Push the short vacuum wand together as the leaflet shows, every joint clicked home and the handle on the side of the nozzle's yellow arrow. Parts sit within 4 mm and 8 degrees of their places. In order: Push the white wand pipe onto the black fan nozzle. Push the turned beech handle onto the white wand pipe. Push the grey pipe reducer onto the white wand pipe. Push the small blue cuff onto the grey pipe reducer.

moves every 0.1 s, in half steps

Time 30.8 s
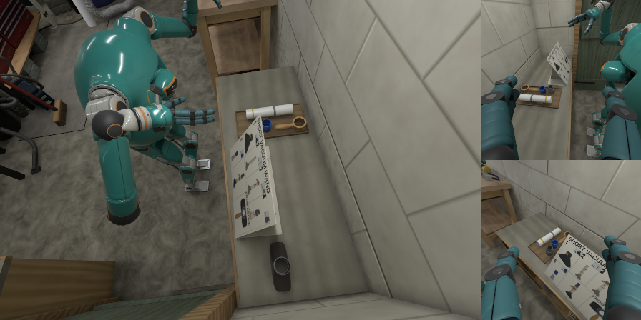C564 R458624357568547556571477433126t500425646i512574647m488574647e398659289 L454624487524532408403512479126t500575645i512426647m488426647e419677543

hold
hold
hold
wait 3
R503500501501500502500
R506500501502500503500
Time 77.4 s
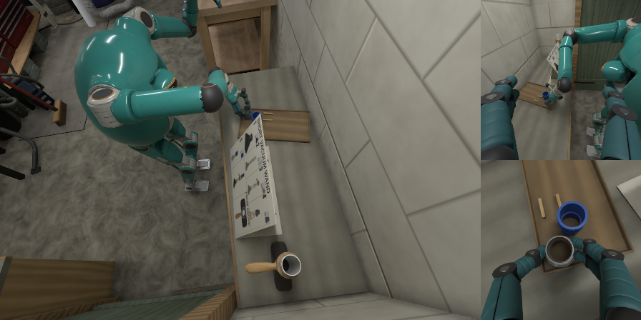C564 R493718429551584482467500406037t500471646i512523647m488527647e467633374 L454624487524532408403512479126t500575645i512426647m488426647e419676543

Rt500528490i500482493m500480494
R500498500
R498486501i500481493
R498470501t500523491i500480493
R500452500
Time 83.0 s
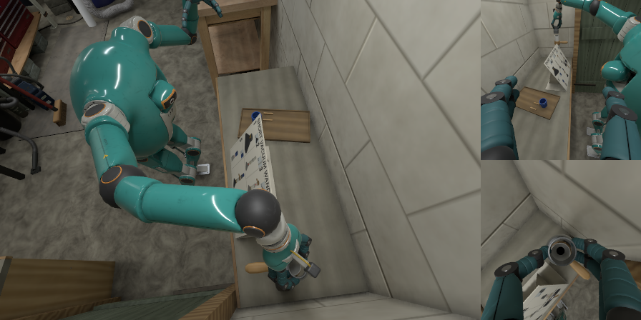C564 R522636249534588466434496425031t500476644i512523647m488525646e432602288 L455624471524532408403512479126t500575645i512426647m488426647e421676527

hold
Rt500529487
hold
hold
hold
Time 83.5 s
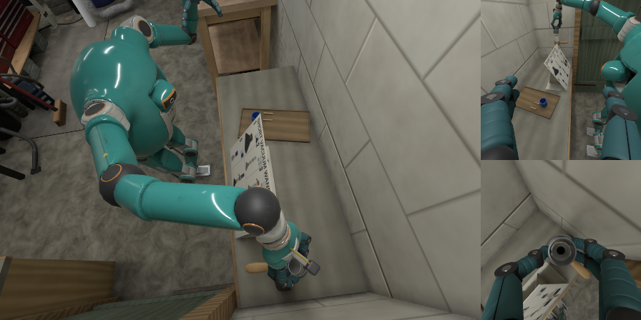C564 R522636249534588466434496425031t500476644i512523647m488525646e432602289 L455624472524532408403512479126t500575645i512426647m488426647e421676528

hold
R500502500
R500506500499500503500
R500510500500500504500
R499510503502500506500
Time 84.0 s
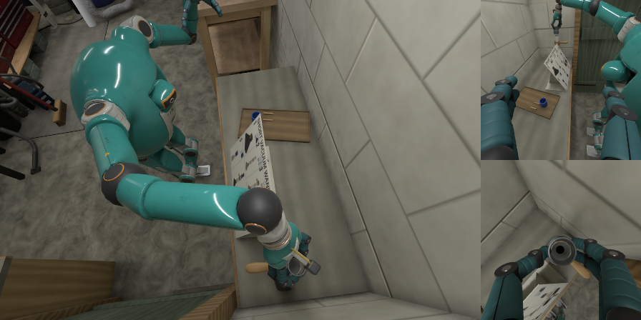C564 R522637249532589466434494425031t500476644i512523647m488525646e433602289 L455624472524532408403512479126t500575645i512426647m488426647e421676528

R499510503502500506500
R501510502500500504500
R500510500500500504500
R500510500500500504500
R500512500500500504500
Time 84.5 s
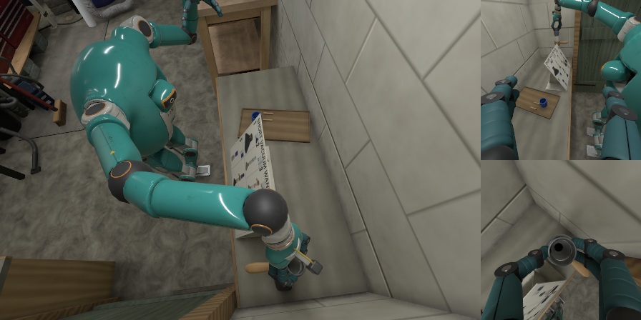C564 R522640249528590466435492425031t500476644i512523647m488525646e436603291 L455624472524532408403512479126t500575645i512426647m488426647e421676528

R498512501
R498510501
R500510500
R500510500
hold
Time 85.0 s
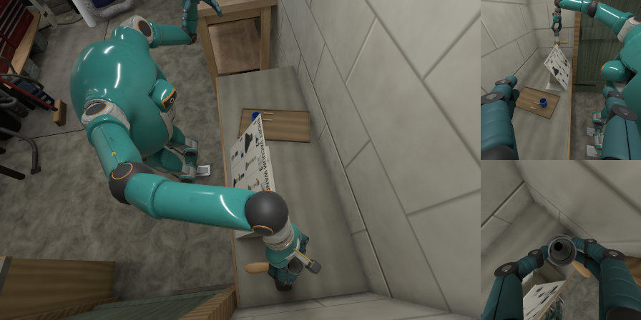C564 R522643250527590467435491425031t500476644i512523647m488525646e436604290 L455624472524532408403512479126t500575645i512426647m488426647e421676528

hold
hold
R500506500
R502512499
R502514499
R500516500
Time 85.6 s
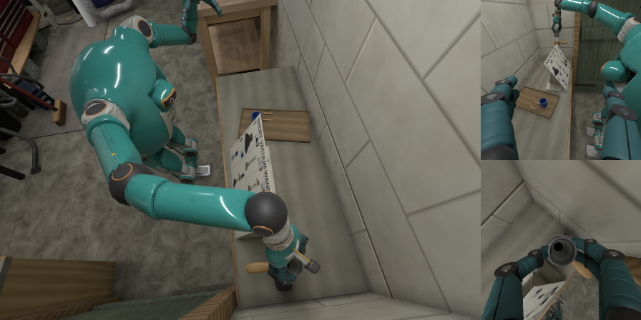C564 R522644250527590466435492425031t500476644i512523647m488525646e435604290 L455624472524532408403512479126t500575645i512426647m488426647e421676528

R500522500
R502526499
R502528499t500529488i500470486
R502538499
R503546498t500531485i500473489m500475491
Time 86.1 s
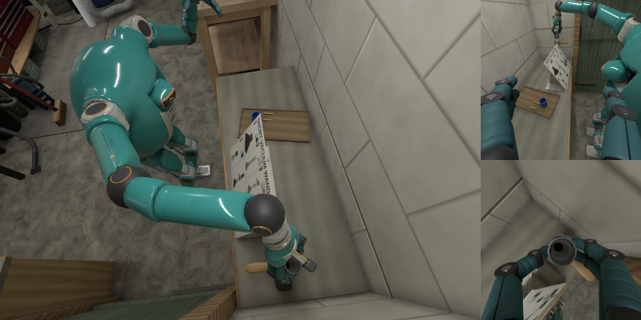C564 R522648250528590466435492425031t500476645i512523646m488525646e434606288 L455624472524532408403512479126t500575645i512426647m488426647e420677528

R503540498
R503542498
R502538496
R502524496
R502508496
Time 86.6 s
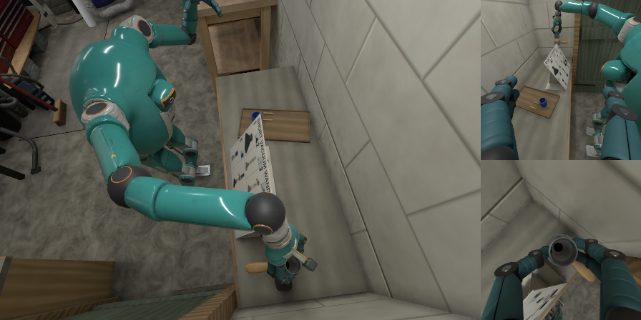C564 R522648250527590465435491425031t500477644i512525646m488526645e434606288 L455625472523532408403511479126t500575645i512426647m488426647e420677528

R502500496
R500494496
R499494498
hold
R501496502
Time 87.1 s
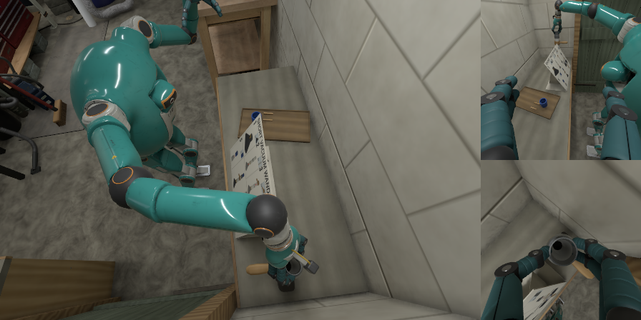C564 R522648249527590467435492425030t500477644i512525647m488525646e435606289 L455624472524532408403512479126t500575645i512426647m488426647e421676528

hold
hold
hold
hold
hold
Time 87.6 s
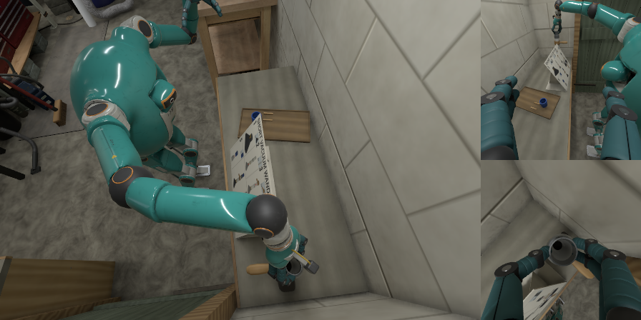C564 R522647250527590467435492425031t500477644i512525647m488525646e435606289 L455624472524532408403512479126t500575645i512426647m488426647e421676528

hold
hold
hold
hold
R500502500t500517494i500484495m500485496
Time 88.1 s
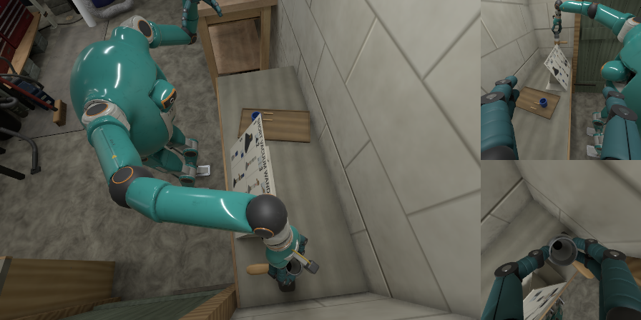C564 R522648249527590467435492425031t500477644i512525647m488525646e435606289 L455624472524532408403512479126t500575645i512426647m488426647e421676528

R500504500t500502500i500498500m500499500
Rt500499500i500501500m500501500
Rt500498500i500502500m500503500
R498502501t500497500i500503500m500504500
R498498501t500493500i500507500m500507500
R496486505t500483501i500517499m500515500
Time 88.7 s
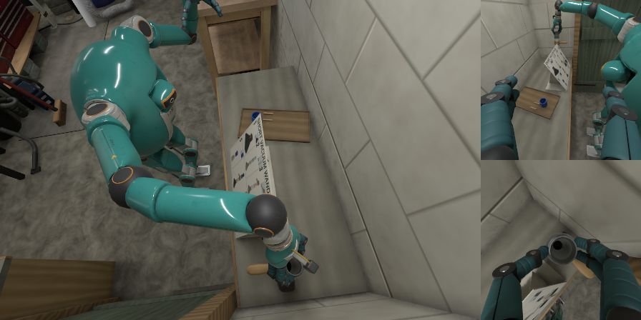C564 R522648250527590467435492425038t500474644i512528647m488529647e435606289 L455624472524532408403512479126t500575645i512426647m488426647e421676528

R494472509t500476501i500522499m500521500
R489456512m500517500
R487446517i500510500
R483442530499498498500
R479442545498494497500
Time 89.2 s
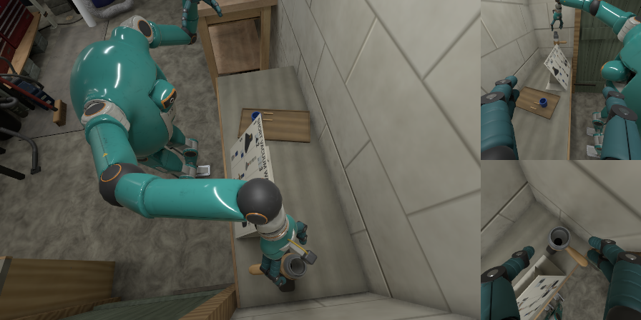C564 R519635254528590466435492424084t500449646i512550647m488550647e431601288 L455624472524532408403512479126t500575645i512426647m488426647e421676528

R475448561497488495500
R472456579497486495500
R474474600497484495500
R479490616496484493500e466490488
R481504623497486495500e480492494
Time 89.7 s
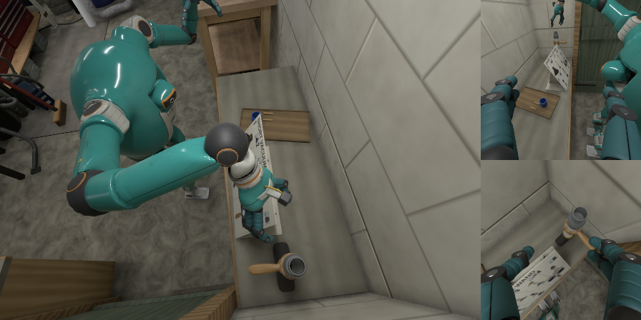C564 R512626278537587467445492417085t500449645i512551647m488550647e420597283 L455624472524532408403512479126t500575645i512426647m488426647e421677528

R484514627498488494500e496494500
R486524627500488496500e510492508
R488530626501488497500
R488532626501490497500
R487536625499492498500
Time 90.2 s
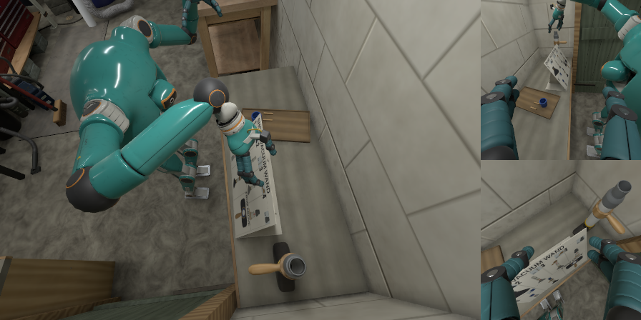C564 R508631309545584469453493412085t500449645i512551647m488550647e423595285 L455624472524532408403512479126t500575645i512426647m488426647e421676528

R486536623499494498500
R485538621501494497500e551486539
R483542622501494497500
R483542622502496499500
R482546621503496501500
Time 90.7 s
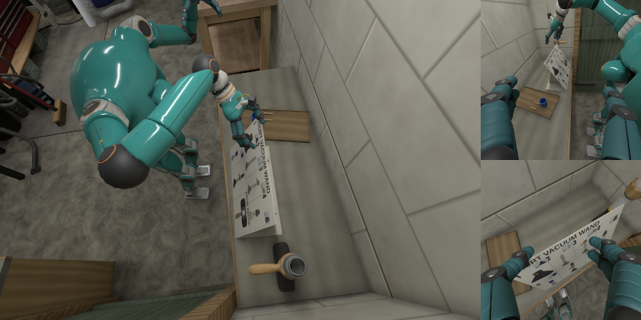C564 R503642346549582471458493409085t500449645i512551647m488550647e438593297 L455624472524532408403512479126t500575645i512426647m488426647e420676528

R483548618
R482550616502498499500e566502581
R482550616503498498500e561504589
R483554615503496498500e558514591
R487562613e556524599
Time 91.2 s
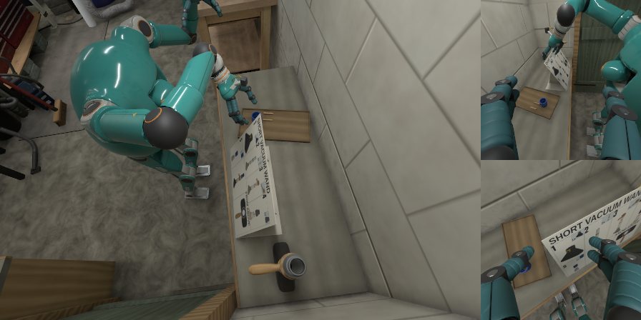C564 R497656378551582474460495408085t500449645i512551647m488550647e455595320 L455624472524532408403512479126t500575645i512426647m488426647e421676528

R489568609502496499500e549532604
R492570607503496498500e540538600
R495576600503496498500
R498586594503494498500
R503590583502494496500
